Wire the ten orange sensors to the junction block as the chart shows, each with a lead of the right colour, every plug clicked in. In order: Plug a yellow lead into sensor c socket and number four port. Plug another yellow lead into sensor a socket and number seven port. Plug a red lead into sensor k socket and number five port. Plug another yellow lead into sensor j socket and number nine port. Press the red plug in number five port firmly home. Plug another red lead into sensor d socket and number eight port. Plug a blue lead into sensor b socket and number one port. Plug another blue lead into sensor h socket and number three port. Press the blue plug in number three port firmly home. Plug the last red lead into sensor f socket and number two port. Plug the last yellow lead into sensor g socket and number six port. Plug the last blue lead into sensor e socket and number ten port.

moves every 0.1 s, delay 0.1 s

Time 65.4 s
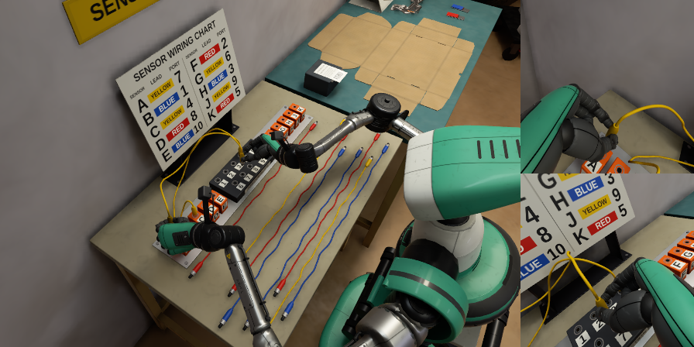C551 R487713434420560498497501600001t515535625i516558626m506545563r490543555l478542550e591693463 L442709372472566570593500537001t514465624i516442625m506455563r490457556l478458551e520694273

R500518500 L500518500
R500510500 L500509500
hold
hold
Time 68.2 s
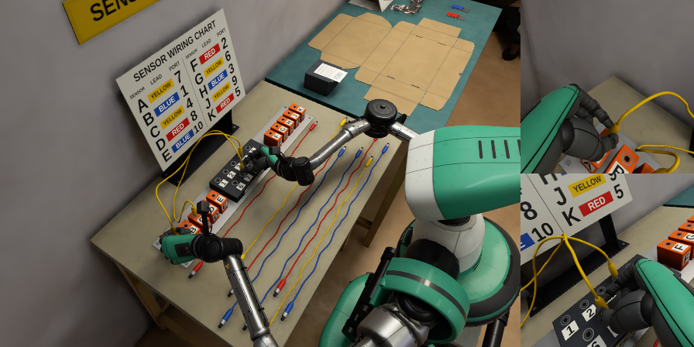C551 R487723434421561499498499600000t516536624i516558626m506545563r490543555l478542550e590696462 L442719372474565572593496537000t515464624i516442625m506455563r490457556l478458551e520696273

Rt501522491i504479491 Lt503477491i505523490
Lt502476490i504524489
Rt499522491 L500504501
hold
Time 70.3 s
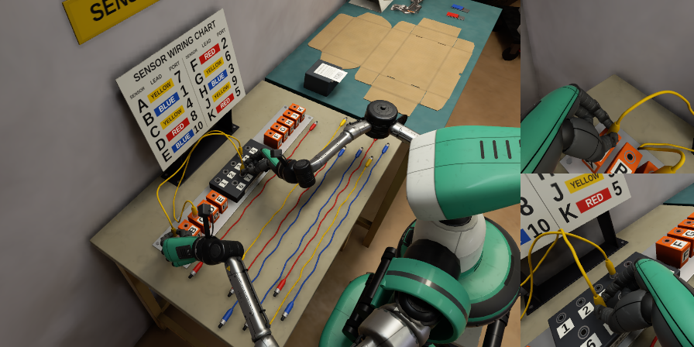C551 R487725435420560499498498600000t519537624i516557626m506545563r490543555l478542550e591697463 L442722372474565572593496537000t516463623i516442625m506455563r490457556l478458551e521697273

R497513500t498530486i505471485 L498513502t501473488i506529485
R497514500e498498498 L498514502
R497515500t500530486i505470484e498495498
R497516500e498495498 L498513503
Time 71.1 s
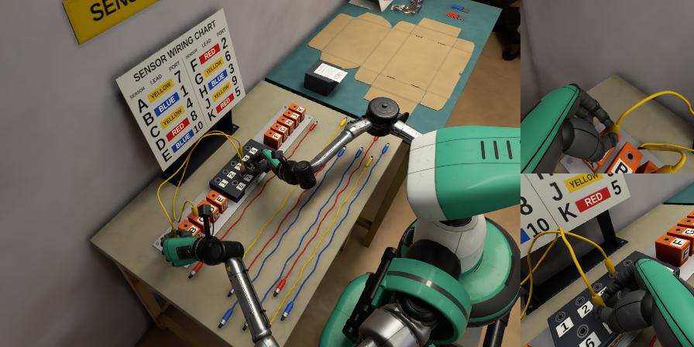C551 R488726435420560499498498600000t521536624i517557625m506545563r490543555l478542550e591694463 L443721371474565571593496537000t515463623i516442625m506455563r490457556l478458551e520696273

R496500500
R496498500
R496498500
hold
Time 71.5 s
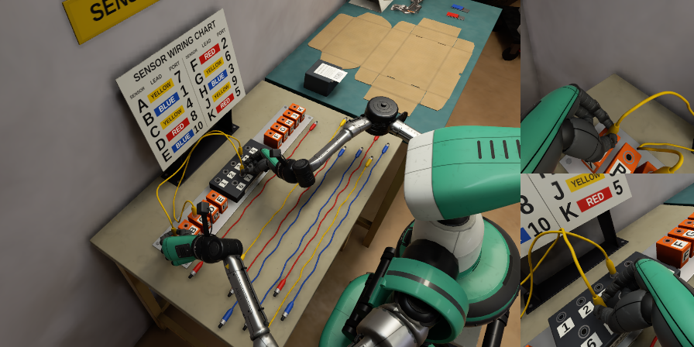C551 R487725435421562499498499600000t519536624i516557625m506545563r490543555l478542550e591694462 L442721372475566571593495537000t513463623i516443625m506455563r490457556l478458551e520696273

L500499501
hold
Rt501523491i504477490 Lt503479492i504522490
R500501500t500508497i501492497 L500500500t501493498i501508498
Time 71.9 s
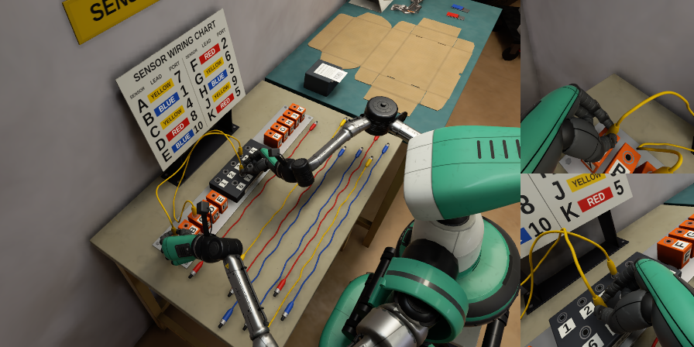C551 R487725435421562499498499600000t519536624i516557625m506545563r490543555l478542550e590693462 L442721372475566571593495537000t513463623i516443625m506455563r490457556l478458551e520696273

Rt500499500i500501500 L500501499t500501500i500499500
Rt500499500i500501500 Lt500501500
Rt500499500i500501500 Lt500501500i500499500
Rt500498500i500502500 L500501500t500502500i499498500
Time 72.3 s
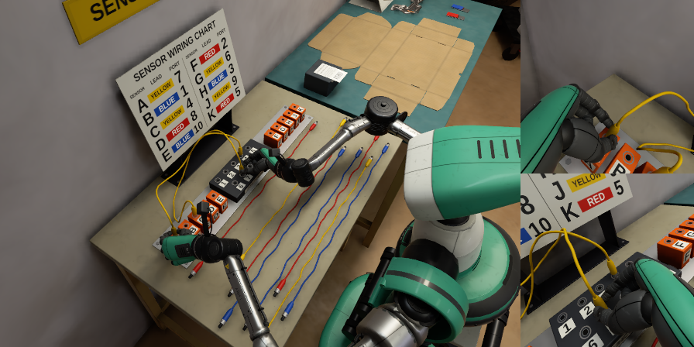C551 R487725435421562499497499600003t519534625i516559626m506545563r490543555l478542550e591693462 L442721372475566571593495537003t513466624i516440625m506455563r490457556l478458551e520696273

R501499500t499495500i500505500m500500502r500499501l500499501 L501499499t500503500i499496500
R509493500t497494500i499506500m500500504r500499502l501497503 L503494493
R517485500t497497500i499504500m500499504r500499505l500499504 L505486486t501503500i500498500m500500502r500501502l500501501
R524474501m500497505r500499504l501499503 L508475479t502502500i500499500m500501506r500502506l501502505
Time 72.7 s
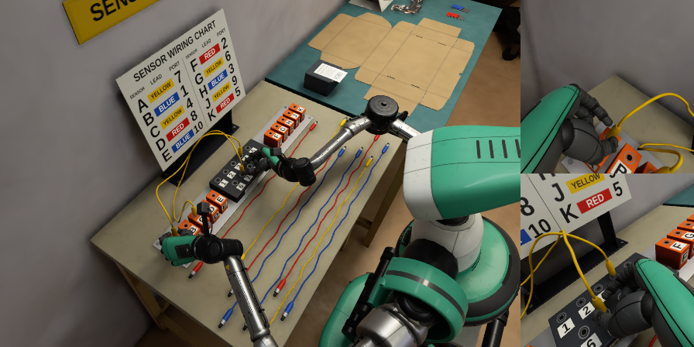C551 R490723435421562499497499600011t517528625i515565626m506544566r490542558l478539553e593692464 L443718369475566571593495537008t513469624i515436625m506455563r490458556l478458551e522695271

R526463500m500498505r500499506l501500506 L509466476m500501504r500501504l500501504
R522453500t499500500m500500503 L508456479499500500500m500501506r500502504l501502504
R516448502501500499500m500500502r500499505 L507453484497501500500m500499504r500501505l501502503
R515454508503498494500i500499500m500500502r500500502 L506464490492504501500t501501501m500499504l501501503
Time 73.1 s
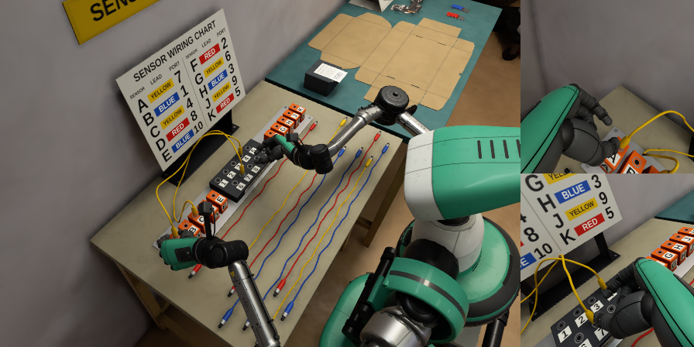C551 R499705435421562499497498600010t515529625i515565626m507543571r490541564l479539559e598685467 L446702361475567570593496537009t514470624i515436625m507456570r490460563l479461557e526693267

R517466514506495489500m500500502r500500502l500500501 L504481495486507502500m500500502
R518484519508493485500 L504496499482508502500m500500502r500500502l500500501
R516497521509493484500m500501502 L504502501482508502500l500500501
R515505521509493483500 L504506502482507502500m500500502
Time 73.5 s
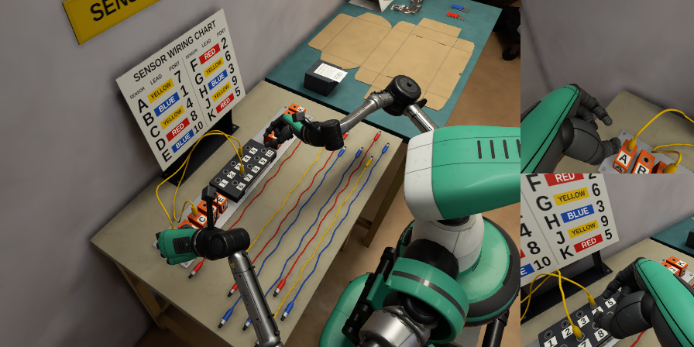C551 R506697442434575500488490599010t515529625i515565626m507543573r490541566l478539560e605679470 L448698359479580556596506527010t515471625i515436625m507456573r490460566l479462559e524691269

R514506521509493483500 L503506502482507502500
R515506521509493483500 L503506501482508502500e493493510
R515506521509493483500 L504506501482508503500
R515506521510493483500 L504506501482508503500
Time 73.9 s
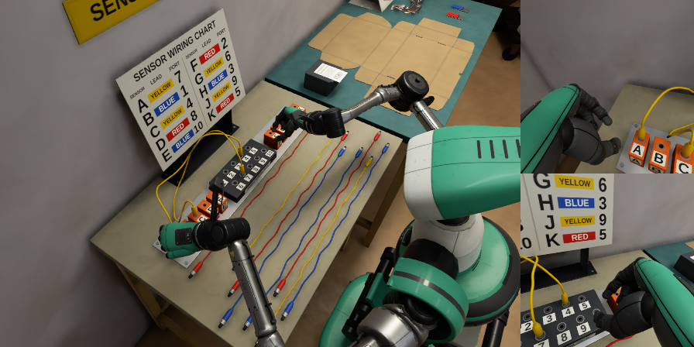C551 R513700450453588504475482595010t515529625i515565626m507543574r490541566l478539560e611677473 L450701359482591537598514514010t515471625i515436625m507456574r490460566l479461559e521689273

R514506521510493483500 L505507502482508502500
R514506521509493483500 L504506502482508502500
R514507520509493483500 L504506502482508502500
R515507520509493483500 L504506502482507502500
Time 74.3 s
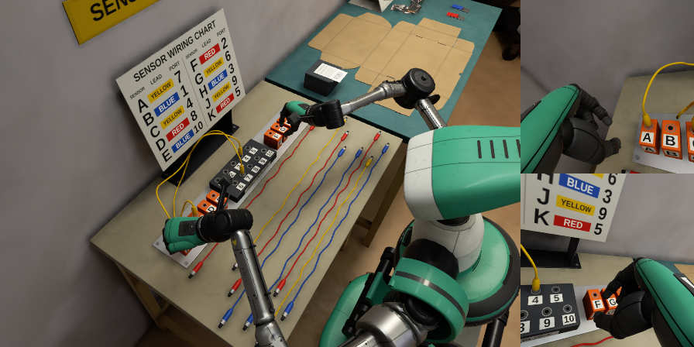C551 R519703459475596513460478589010t515529625i515565626m507543574r490541566l478539560e615675474 L451704359482597515598519498010t515471625i515436625m507456574r490460566l479461559e519688277

R515507520509492483500 L505507502482507503500
R515507520509492483500 L505508502482508503500
R514507520509493483500 L505507502482508502500
R514507520510493483500 L504507502482508502500
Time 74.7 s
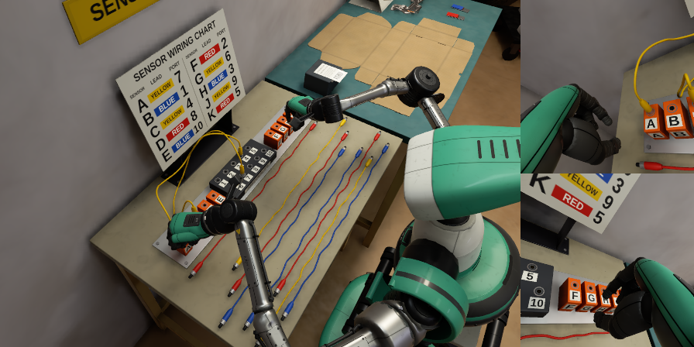C551 R526706468496597523445478581010t515529625i515565626m507543574r490541566l478539560e618675475 L453707359479597492597519483010t515471625i515436625m507456574r490460566l479461559e516687281

R514507520510493483500 L504508502482508502500
R515508520509493484500 L505508501482508502500e497495507
R515508520509493484500 L506508501482508502500
R515508520509492483500 L505507502482507503500
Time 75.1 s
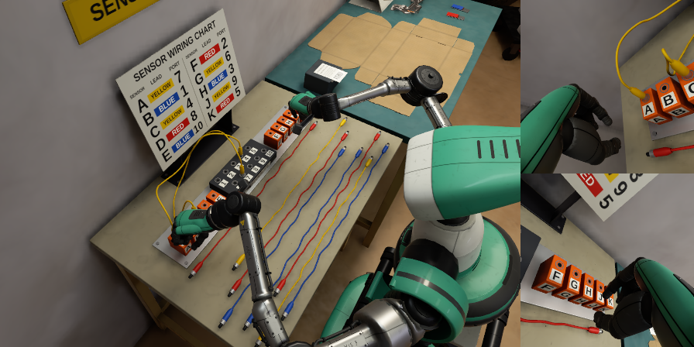C551 R533709477515592536433482572010t515529625i515565626m507543574r490541566l478539560e620674476 L455710359474592470593516467010t515471625i515436625m507456574r490460566l479461559e515686284

R515509520509492483500 L505508502482507503500
R516513520509493483500 L505511502483508502500
R517518520509493484500 L505516501483508502500
R517525521508494486500 L505524501484507502500
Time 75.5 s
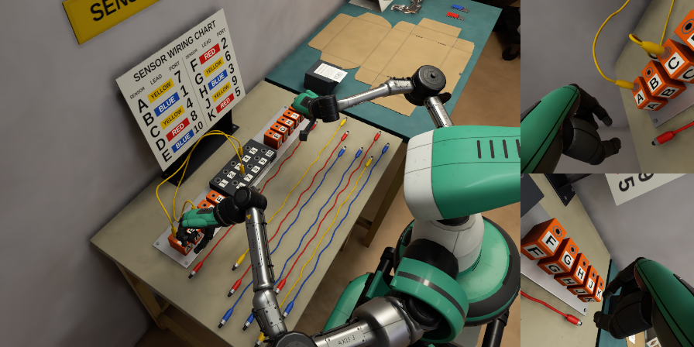C551 R540714486531581550423491563010t515529625i515565626m507543574r490541566l478539560e623675477 L456714359467581452588509454010t515471625i515436625m507456574r490460566l479461559e513686287

R515532520507495488500 L505531500486506502500
R513533518506496490500 L505533500489505501500
R511529514504496492500e506506503 L504531500491504501500e498506504
R509522510503497495500 L503525500493503501500e498504505
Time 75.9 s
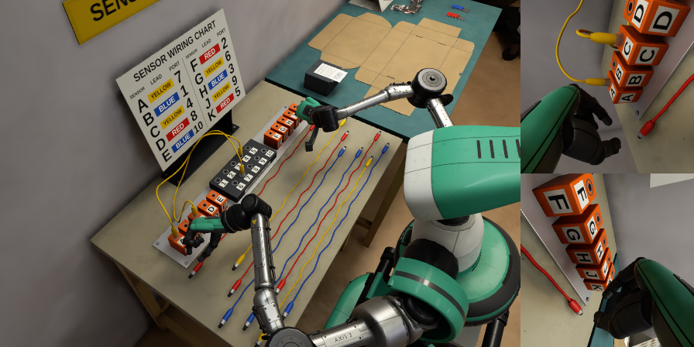C551 R545726493539571559418498557010t515529625i515565626m507543574r490541566l478539560e627679478 L458727358462571442585502447010t515471625i515436625m507456574r490460566l479461559e512689289

R507516507502498496500 L502518500495502501500e499502502
R504509504 L502510500
hold
hold
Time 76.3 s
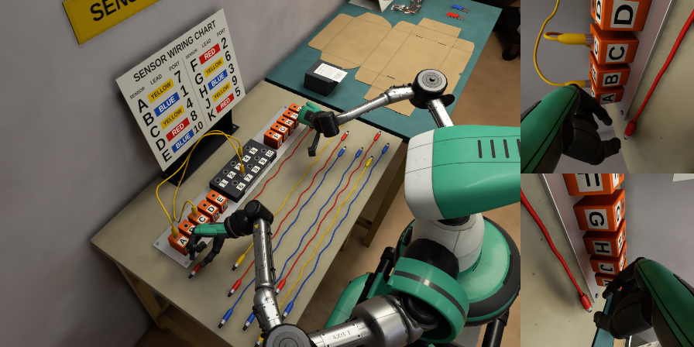C551 R547730496541568561417500555010t515529625i515565626m507543574r490541566l478539560e628680479 L459731358460568439584500445010t515471625i515436625m507456574r490460566l479461559e512690290

hold
R500504500 L500504499
R501508499 L501509499
R502511499 L501512499
R502511499 L502511499
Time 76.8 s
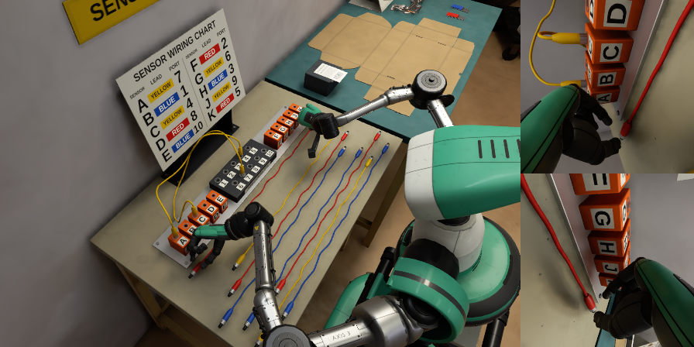C551 R547733495541568561417500555010t515529625i515565626m507543574r490541566l478539560e627681479 L459734358460569439584500445010t515471625i515436625m507456574r490460566l479461559e512691290

R503511498500499500500 L503510498
R504509497 L504510498
R503508497 L503509498
R502507499 L501508499
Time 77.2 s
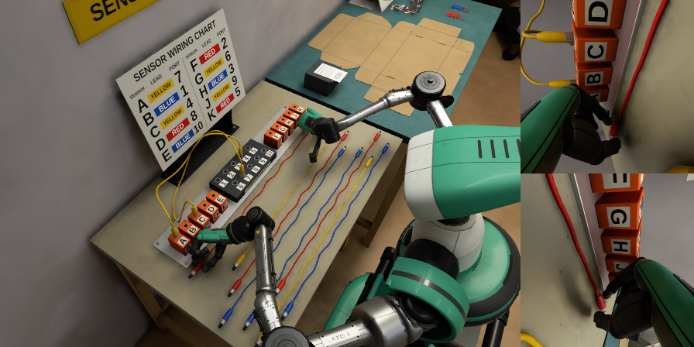C551 R549737495540568561416500555010t515529625i515565626m507543574r490541566l478539560e628682479 L460739357460569439584500445010t515471625i515436625m507456574r490460566l479461559e512692289

R501505500
hold
L500501500
Rt501500500
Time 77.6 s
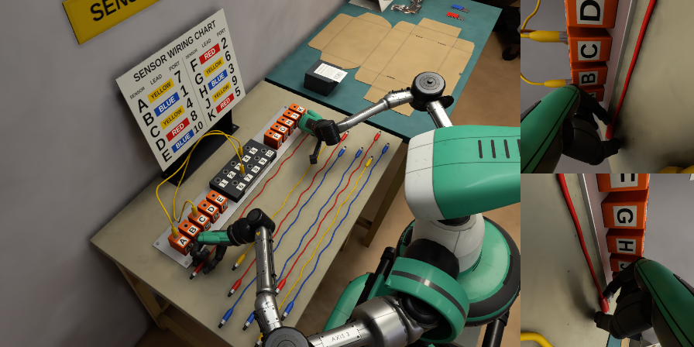C551 R549738495540568561416500555010t514529624i515565626m507543574r490541566l478539560e628683479 L460740357460569439584500445010t514471625i515436625m507456574r490460566l479461559e512693289

Rt501503500i501496500 Lt501496500i500502500
Rt501505500i501494500 Lt501494500i500505500
Rt501505500i501493500 Lt501493500
Rt500505500i501492499 L500501500500500499500t501494500i501506500
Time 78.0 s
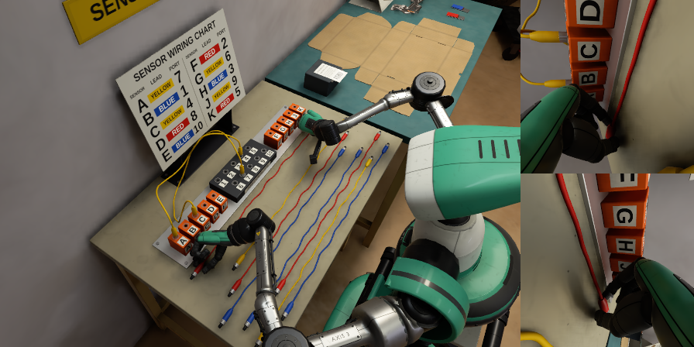C551 R549738495540568561416500555005t515533624i515562626m507543574r490541566l478539560e628683479 L460739357460569439584500445005t514466625i515438626m507456574r490460566l479461559e512693289

Rt500505500i501491499 Lt501494500i501507500
Rt500501500i500495499 Lt501498499i501504499
Rt501508497i502489496m500500499r500500499l501500499 Lt502491496i502510496m500501499r500499499
Rt502516494i503482493m500500497r500500497l501500497 Lt502483494i503518493m500500497r500500497l500499498
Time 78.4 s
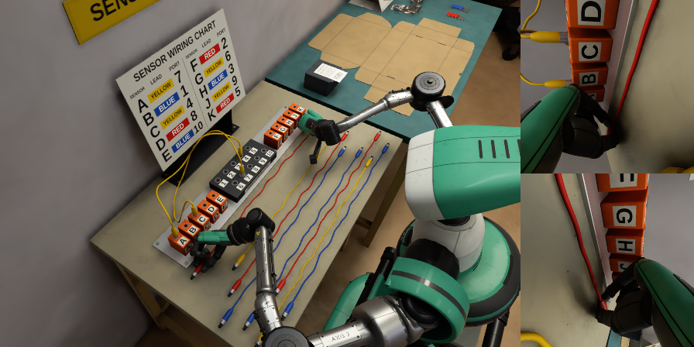C551 R549738495540568561416500555002t515534625i516559626m507543574r490541566l479539560e628683479 L460739357460569439584500445002t515464624i515439626m507456574r490460566l479461559e512693289

Rt503522491i504477490 Lt502478491i504523490l501500497
Rm500500497r500500497l501500497 Lm500500497r500500497l501499497
Rm500500497r500500497 Lt503480492m500500497r500500497l501499498
Ri501477490m500500497l500500498 Li504522491m500500497r500500497l500500498
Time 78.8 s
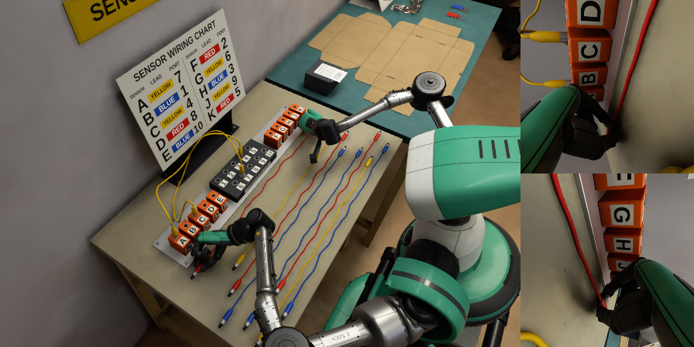C551 R549737495540568562416499555000t514537624i520558626m507543570r490540562l479539556e628683479 L460739357460569439584500445000t514462624i516440625m507456570r490460562l479460556e512693289

Rt504519493m500500497r500500497l500500498 Lm500500497r500500497l500500498
R500503499 L500499500
R500494500m500500497r500501497l500501498 L501491500m500500497r500499497l500499498
R500483499500500500500 L501480502
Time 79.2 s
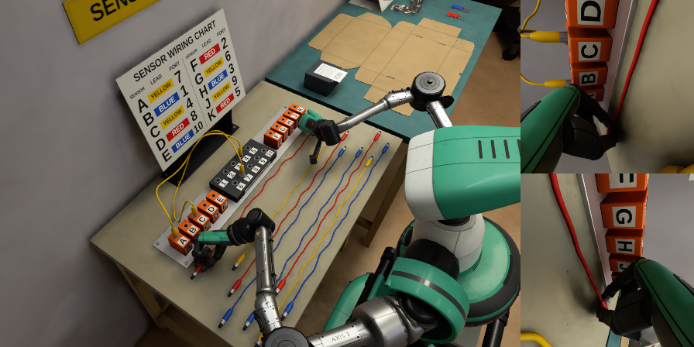C551 R549737494540568561416500555000t514536624i517558626m507543567r490541559l479540554e628683479 L460739357461569439584499445000t514463624i516440625m507456567r491460559l479460553e512692289

R499469499500501502500t505517494i503480492m500500497r500501498l500501498 L503466507502499501500t502486495i503516494m500500497l500499498
R498462498499502503500t504511496i501487495m500501498r500501498l500501498 L506459513505497501500t502492498i502511497m500500497r499499498e498485509
R496461502497504507500t503509497i500489496m500501498 L509460523510494501500l500499499e496483517
R495464505494506511500m500501499r499501499l500501499 L510466532514491501500t501491497m500499499r499499499
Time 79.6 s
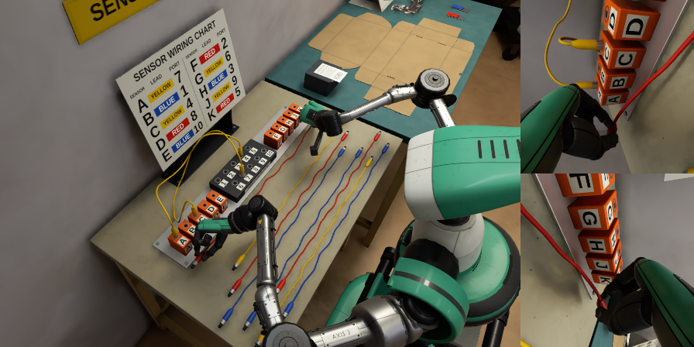C551 R548724494538571559418497557001t516534624i516558626m507544563r490542557l478541551e630679479 L462724363462573443586504449001t515464625i516441626m507456563r490459556l478459551e511687293

R495468508492507514500r499501499 L510471537516490502500t501489497i501510497r500498499
R495472508492507515500 L510472537517490502500
R496472508492507515500 L511472536517490502500
R496472507492507514500 L511472536517489502500
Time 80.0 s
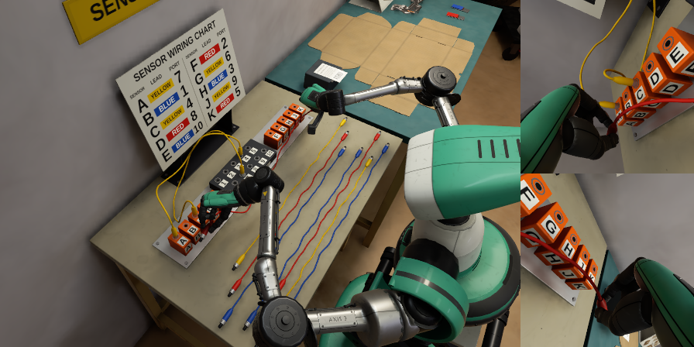C551 R545712497528584547426488566002t516534624i516558626m507545563r490543556l478542551e633677479 L466713378467584456592517464001t514464625i516440626m507455563r490457556l478458551e509684305

R496472508492507514500 L511472536517489502500e499490533
R496473508492507515500 L511473536517490502500e501489533
R496474508492508515500 L511475536517490502500e503489532
R496475507493508515500 L511475536517490502500
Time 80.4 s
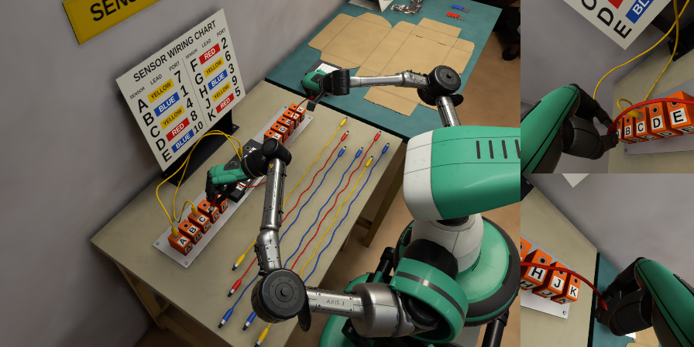C551 R543703499516592536434483573002t516534624i516558626m507545563r490543556l478542551e635677479 L470704392470591470595525481001t514464625i516440626m507455563r490457556l478458551e508681315

R497479507493507514500 L512480535517490502500t502489496i502511496
R497484507492507514500 L511485534517490502500
R496487508492507514500 L510488534517489503500
R496491507492507515500 L510492533517489502500
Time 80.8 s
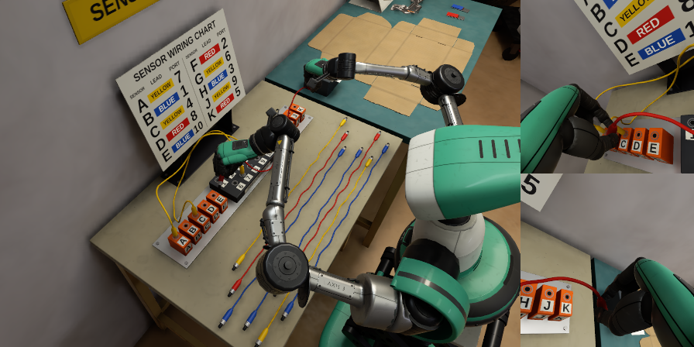C551 R541695502500597524447479582002t516534624i516558626m507545563r490543556l478542551e637675479 L474696407471595488596529502001t515464624i516441626m507455563r490457556l478458551e510678328

R497494507492507515500t500511497r500501500 L511496532517490502500t502486496i502513496
R498497507492507515500 L511498531517490502500t502484495i503515495e508502526
R497499507492507514500 L510500531517490502500t502482494i503517494e509501526
R497501506492507514500 L510501532517490502500t502481493i503520492e511500527
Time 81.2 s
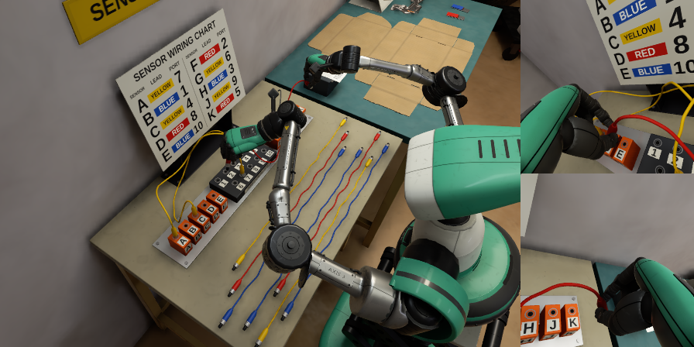C551 R539693505479597513461480590002t515534624i516558626m507545563r490543556l478542551e640678480 L479695422469595508592529526001t514463624i517440626m507455563r490457556l478458551e514679342

R497501506492507514500 L510501532517490502500t503479492i503522491e512497524
R498500506492507515500 L511500532517489503500e515495525
R497502506492507515500 L512501531517489503500t505479492
R497500507492508515500 L511500532517490502500t510482493i492519491
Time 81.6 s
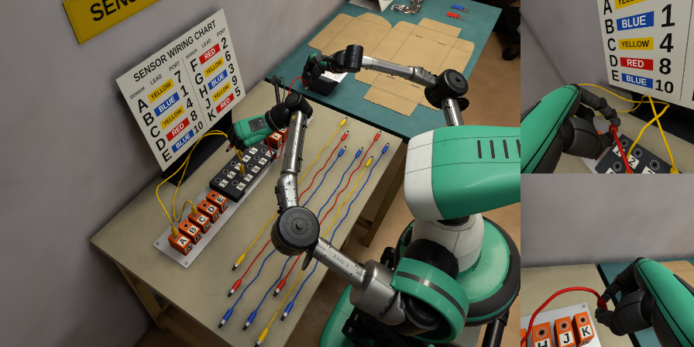C551 R537693507461592505475484595002t515534624i516558626m507545563r490543556l478542551e644681480 L483695436462589525586523546000t508456622i529447625m507455563r490457556l478458551e520678353

R497503506492507514500 L511503531517490501500t508488495i489512494
R497502506492507514500 L511502532517490502500t510487495i493517492e520501526
R497501506492507515500 L511501532517490503500t513483494i501522490e524493527
R497502506492507515500 L511502532517490503500i503522491e527492526
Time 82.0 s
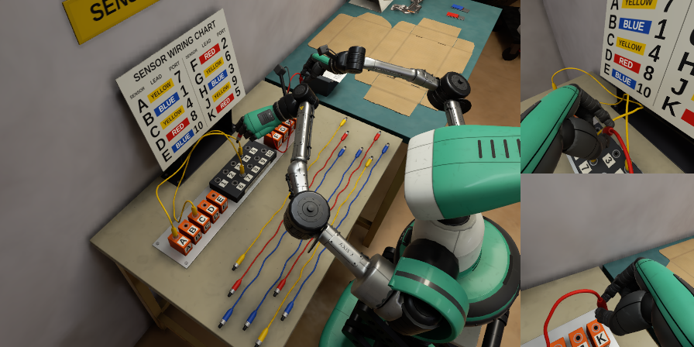C551 R534695509444583500487491599002t515534624i516558626m507545563r490543556l478542551e647684481 L487696450456581539577513562000t504459622i517442626m507455563r490457556l478458551e528679364

R497507506492507514500 L511510530517490502500e526501525
R498516504493506512500 L510523527515491501500
R498526503495504509500 L506534518510495501500
R498531502497502505500 L502539509505498501500t511483495i503518493
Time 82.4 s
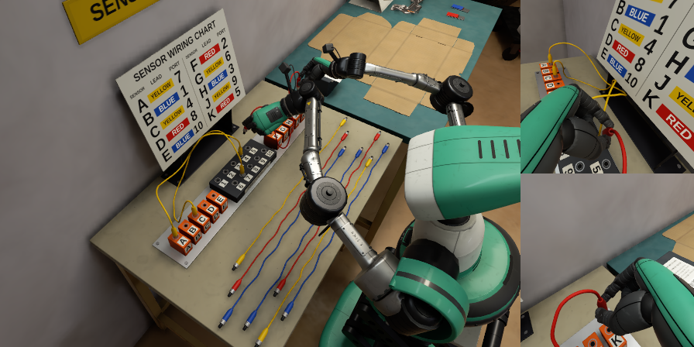C551 R533700512430572498497499600002t515534624i516558626m507545563r490543556l478542551e650688481 L490703461449571548569501572000t504461622i516442626m507455563r490457556l478458551e537682373

R499531500e505506500 L500537502t510489498i502512496
R500526499e503504500 L500532500t510491499i502510497
R501521499e502504500 L500524499t509489498
R501516500e501504500 L501518499t506488496
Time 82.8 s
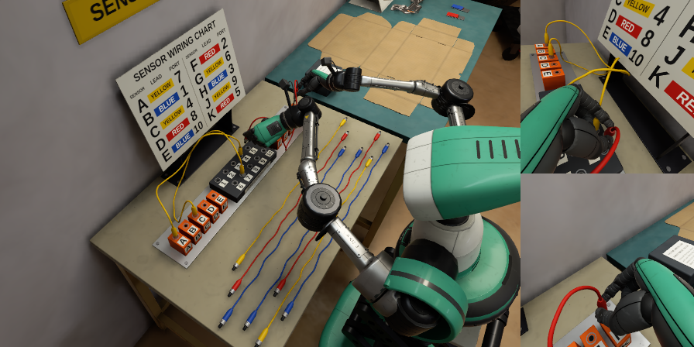C551 R533710512429571498497500600002t515534624i516558626m507545563r490543556l478542551e651690481 L490716462448570549569500573000t507463624i516442626m507455563r490457556l478458551e535688373

R501508500e500501500 L501509500t504488496
hold
hold
Lt508489497i501512496
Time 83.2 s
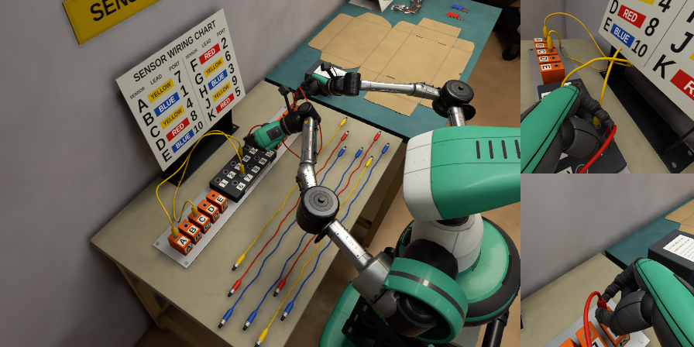C551 R533714512429571498497500600002t515534624i516558626m507545563r490543556l478542551e652691481 L490720462448570549569500572000t508463624i517441626m507455563r490457556l478458551e534691373

hold
hold
hold
hold
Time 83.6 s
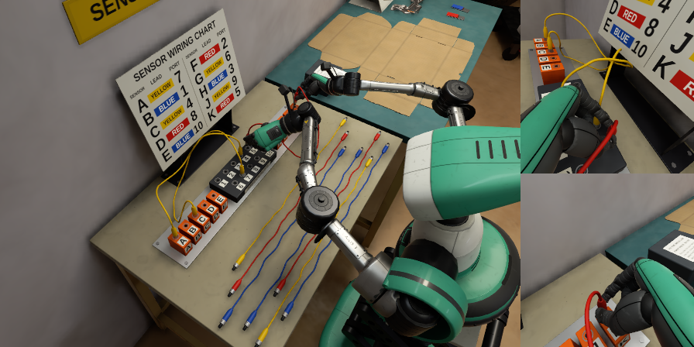C551 R533713512429571498497500600002t515534624i516558626m507545563r490543556l478542551e652691481 L490720462448570549569500572001t512464624i516441626m507455563r490457556l478458551e534691373

hold
R499501500502500496500 L499501499500500496500
R498503501503501494500 L498503498501500493500
R498504501502501495500 L498504498
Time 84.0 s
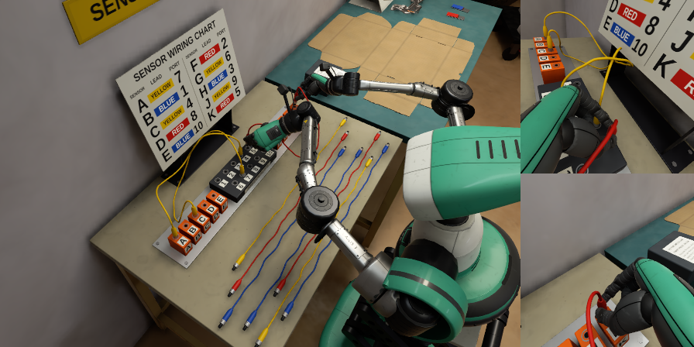C551 R533714512432574500498498600002t515534624i516558626m507545563r490543556l478542551e650690481 L490720462452572549569496573001t512464624i516441626m507455563r490457556l478458551e534691372

R499505500 L499504499
R500504500 L500503499
R501503500 L500502499
R501502500 L500502499
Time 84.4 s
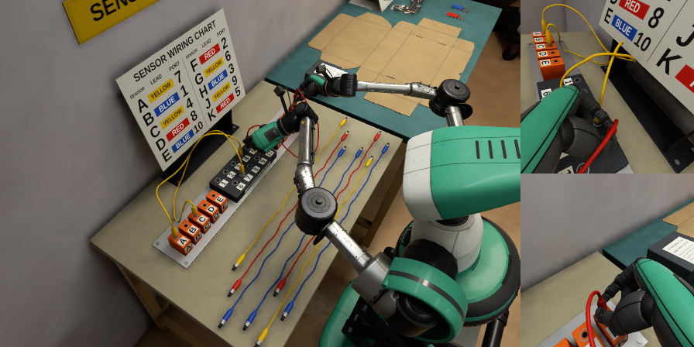C551 R532716512434575500498498600002t515534624i516558626m507545563r490543556l478542551e650690481 L490722461453573550569495572001t512464624i516441626m507455563r490457556l478458551e533692372

R500503499 L500503500
R500503499 L500503500
R500503499 L500503500
R500503500 L499503500
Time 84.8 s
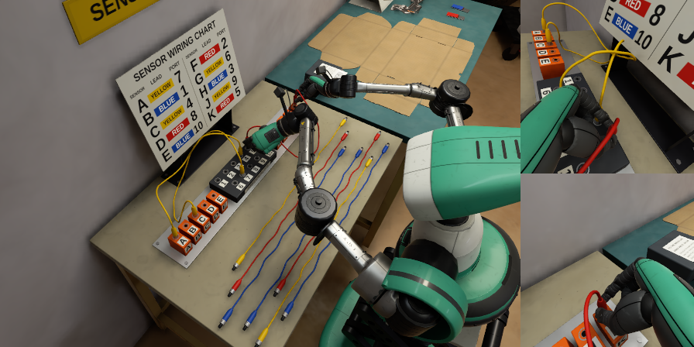C551 R532717512434575501498498600002t515534624i516558626m507545563r490543556l478542551e650690481 L490723461453573550569495572001t512464625i516441626m507455563r490457556l478458551e533692372

R499504500t501512496i502489496 L499504501
R499505500t501514495i502487495 L499504501t503485495i502514495
R499506500t502516495i503485495 L499504501t504483494i503516494
R499506501t501518494i503482493 L499505501t503481494i503518493
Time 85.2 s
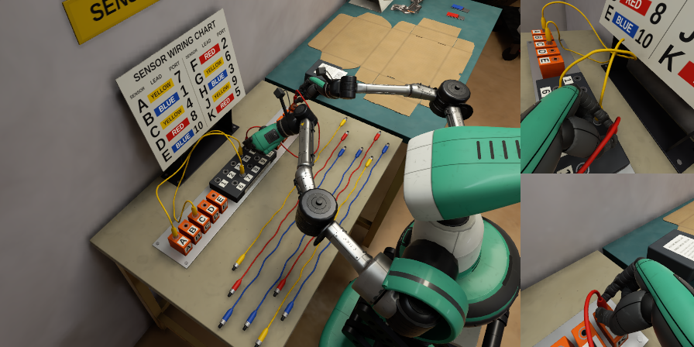C551 R532718512433575501498497600001t516535624i516558626m507545563r490543556l478542551e650691481 L490724461452573550569495573001t513464625i516441626m507455563r490457556l478458551e533693372

R499506501t501520493i503480492 L499506502t503479492i503520492
R499505501t501521492i503478491 Lt503477491i503522491
Lt503476491
Lt503476491
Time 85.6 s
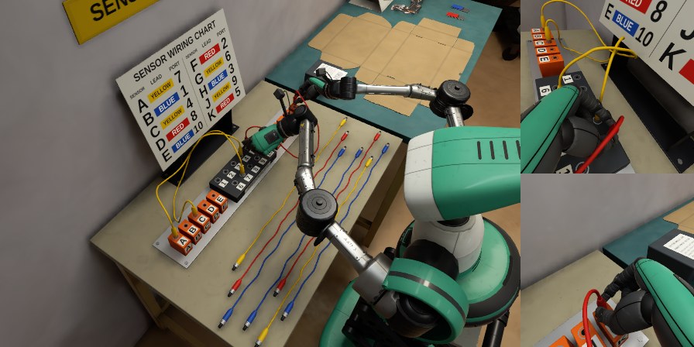C551 R532719512433575500498498600001t517535624i521557626m507545563r490543556l478542551e650691481 L490725462453573550569495572000t515464625i529445626m507455563r490457556l478458551e534693372

Li491518492
hold
Rt501525490i498474488 Lt503472488i492521489
R499503502t502529487i499470484 L497503499t505470486i496528485
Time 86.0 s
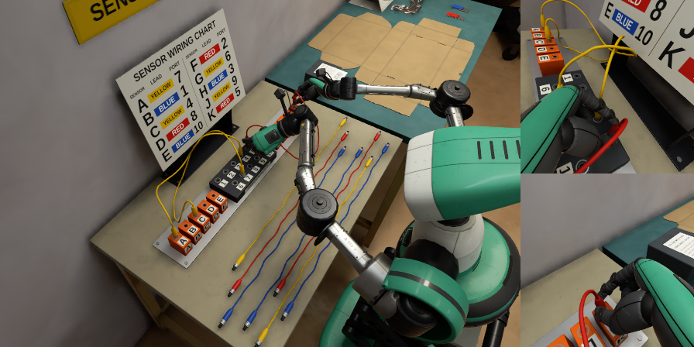C551 R532718512434575500498498600000t517536624i521557626m507545563r490543556l478542551e650691481 L490724462453572550569495572000t513462624i522442626m507455563r490457556l478458551e534693372

R500504502t503530486 L498504498i500531483
R501506502t505530486 L499506498t507468485i504531484
R501507501 L499507499
R500508501 L499508500
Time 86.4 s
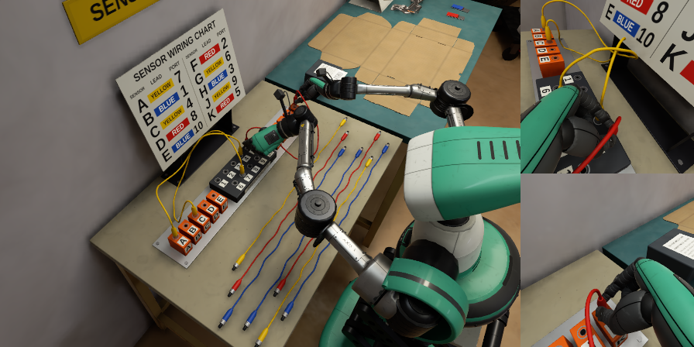C551 R533718512433574501498497600000t516536624i516558626m507545563r490543556l478542551e650691481 L490724461452572550569495572000t511463624i517442626m507455563r490457556l478458551e532693371

R499509501 L499509501
R498510501 L499509501
R498510501 L499510501
R498511501 L498511501
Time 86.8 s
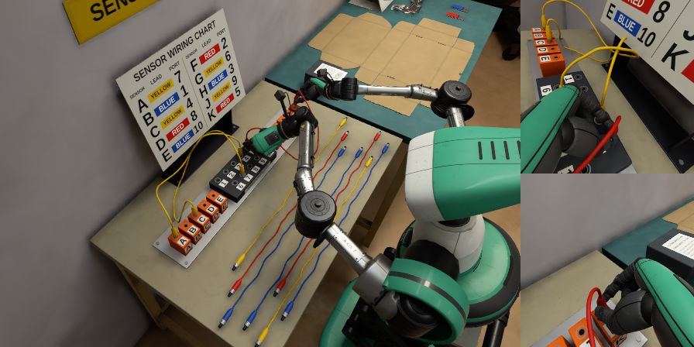C551 R533719512433574501498497600000t517536624i516558626m507545563r490543556l478542551e650691481 L490725461452572550569495572000t512463624i517442626m507455563r490457556l478458551e532694371

R498512501 L498512502
R498513500 L498512502
R497514500t502529487 L498513502
R497514501 L497513503
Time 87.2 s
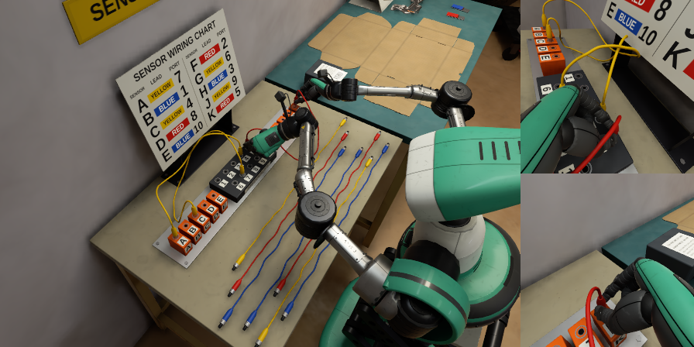C551 R533720512433574501498497600000t518536624i516557626m507545563r490543556l478542551e650692481 L490726461452572550569495572000t513463625i517443626m507455563r490457556l478458551e532694371

R497512501 L497511502
R498513501 L497513502
R497514501 L497514502
R497515501 L496514502
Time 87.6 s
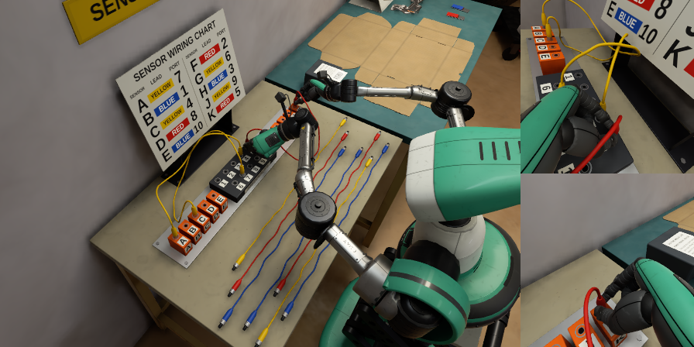C551 R533720512432574501498496600000t518536624i516557626m507545563r490543556l478542551e650692481 L490726461452571551569495572000t514463625i517443626m507455563r490457556l478458551e532695371

R497516501 L496515503
L495516503
L495516504
R497510501
